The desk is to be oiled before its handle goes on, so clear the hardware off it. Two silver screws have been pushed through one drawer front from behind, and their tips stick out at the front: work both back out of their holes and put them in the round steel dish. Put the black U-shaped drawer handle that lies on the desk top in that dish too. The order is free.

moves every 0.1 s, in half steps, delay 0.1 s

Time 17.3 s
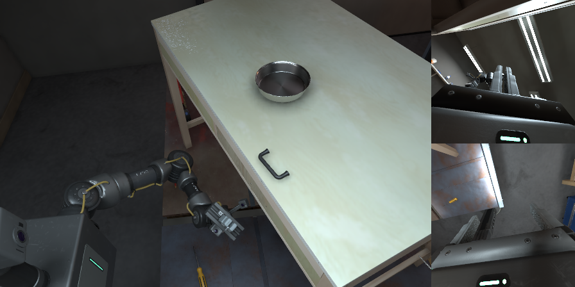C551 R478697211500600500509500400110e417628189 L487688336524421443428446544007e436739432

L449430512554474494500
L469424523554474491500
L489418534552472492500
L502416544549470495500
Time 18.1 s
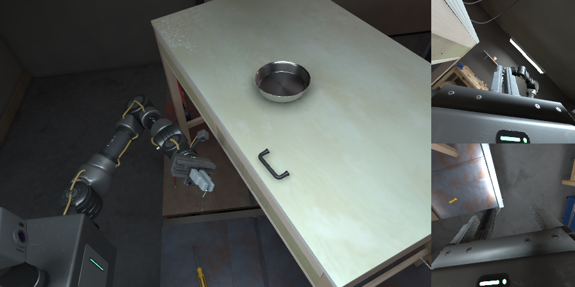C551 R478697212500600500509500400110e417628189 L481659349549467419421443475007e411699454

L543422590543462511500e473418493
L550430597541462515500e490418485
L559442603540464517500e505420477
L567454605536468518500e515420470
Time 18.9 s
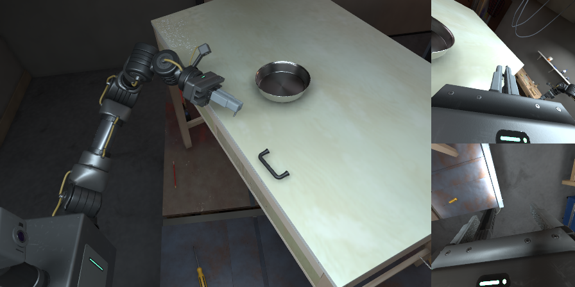C551 R478697212500600500509500400110e417628189 L505635392582520447457462418007e409664445

L580498607527476515500
L573502597526478514500
L556504574520482511500
L539506549516486507500
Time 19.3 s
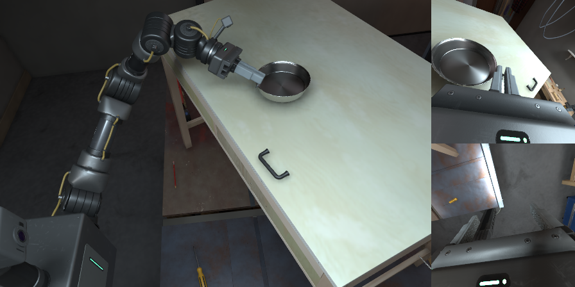C551 R478697212500600500509500400110e417628189 L519634413586537465473473407007e416650432

L520506525
hold
hold
hold
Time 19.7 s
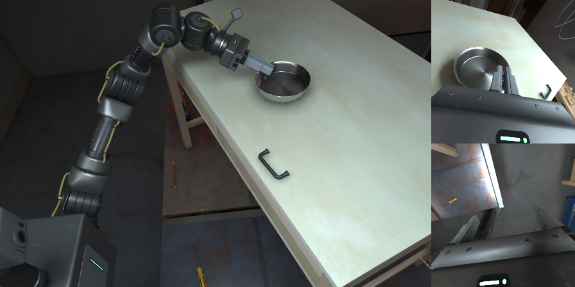C551 R478697211500600500509500400110e417628189 L523634417587540470478477405007e417648430

hold
hold
hold
L503500497
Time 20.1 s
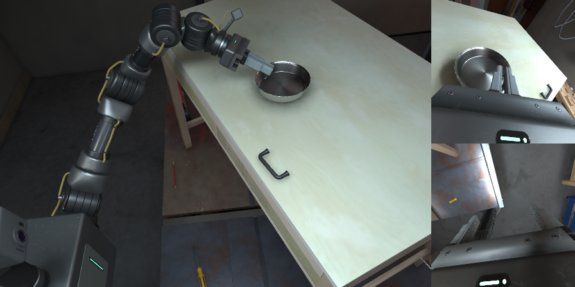C551 R478697212500600500509500400110e417628189 L523635417587540470478477405007e418649430

L503500497
hold
hold
L504514499
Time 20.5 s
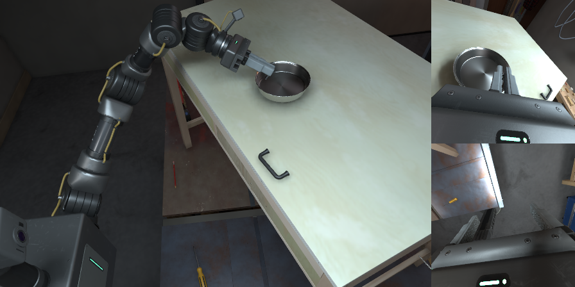C551 R478697212500600500509500400110e417628189 L524635417587540470478478405007e418649429

L510528499
L514540500
L516542498
L513538498
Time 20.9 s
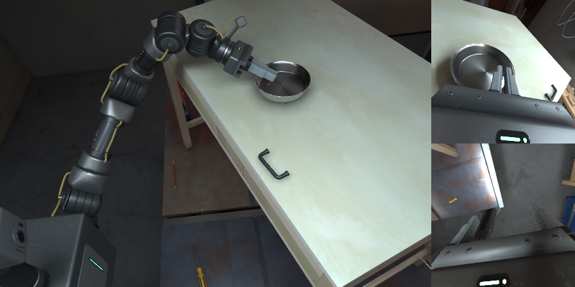C551 R478697212500600500509500400110e417628189 L526642417587540470478478405007e418654433

L508530497
L503516497
L500506497500500500513
hold
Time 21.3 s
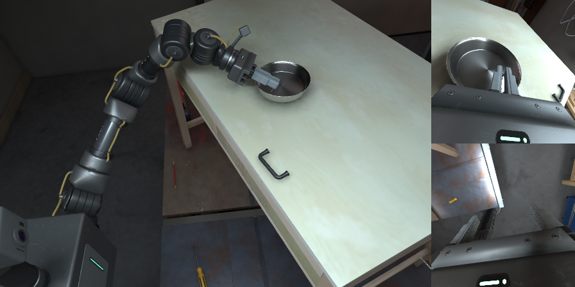C551 R478697212500600500509500400110e417628189 L527646416587540470478477405010e419657436

hold
hold
hold
hold
hold
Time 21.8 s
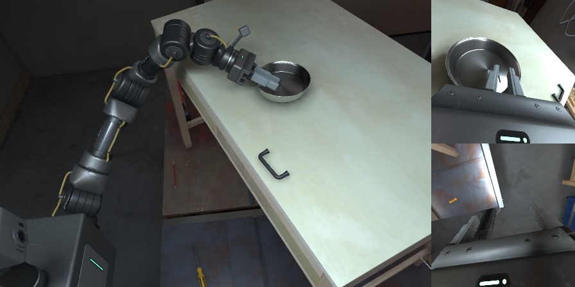C551 R478697212500600500509500400110e417628189 L527646416587540470478477405020e419657435

hold
L499498501
L497498503
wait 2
L500500500
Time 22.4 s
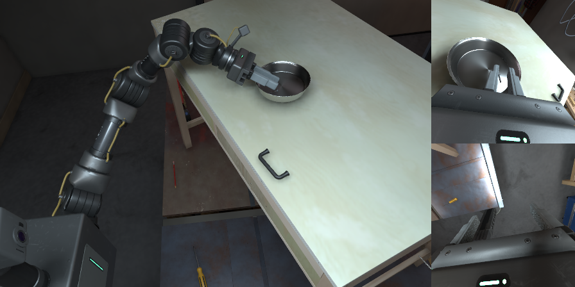C551 R478697212500600500509500400110e417628189 L527646417587540470478477405020e418657435

hold
L497490500
L492476500
L479460490497504500500
L460448466493512499500
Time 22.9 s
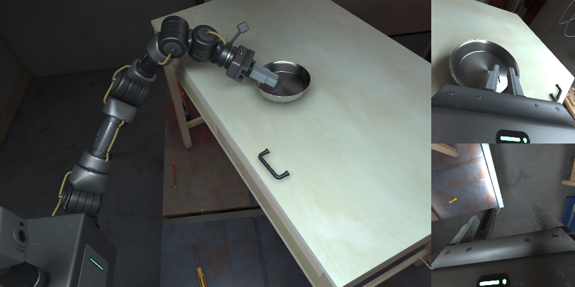C551 R478697212500600500509500400110e417628189 L525642416586540469477477405020e418654434

L443456435486522497500
L428478404480530497500e469526534
L420500388476536496500
L417510382476538496500
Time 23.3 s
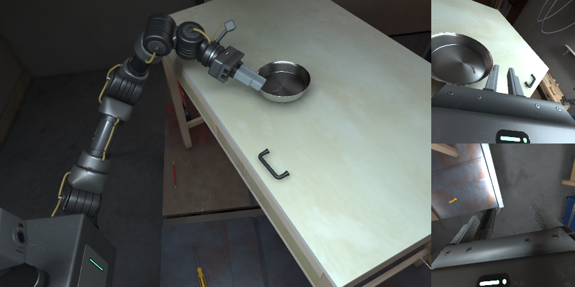C551 R478697211500600500509500400110e417628189 L512636399580533449460467415020e413658439

L416514383477538495500
L414518382477538495500
L413526383477540495500
L411534382476542493500
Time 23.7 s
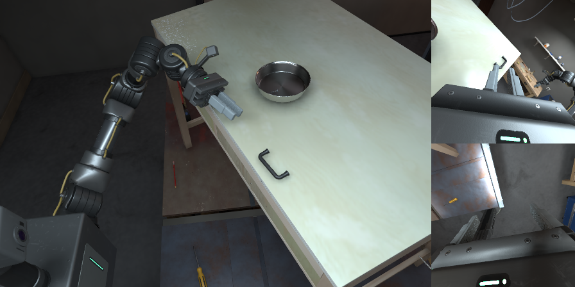C551 R478697212500600500509500400110e417628189 L495639376565521427439457434020e411672447

L417548390476542493500e489576531
L424566400473544493500
L433584409469546495500
L438594417465546496500
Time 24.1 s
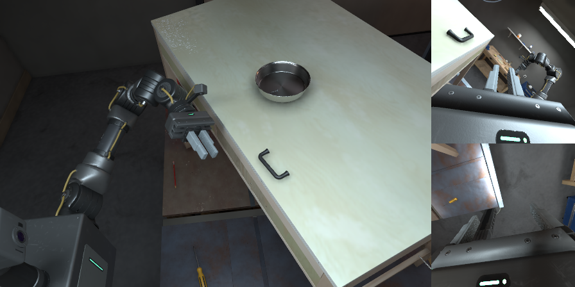C551 R478697212500600500509500400110e417628189 L479651356542503409422451462020e410687453

L444602426460546498500
L451604438456544499500
L459602448453542502500
L466600458451538505500e545602477
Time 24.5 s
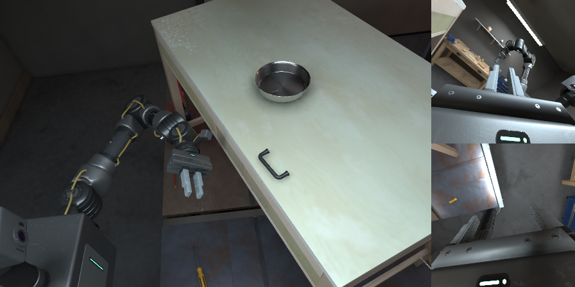C551 R478697212500600500509500400110e417628189 L469672343513476404416446502020e414707453

L479594470449536506500
L496586484448532508500
L521572498449530509500
L547560512448528510500
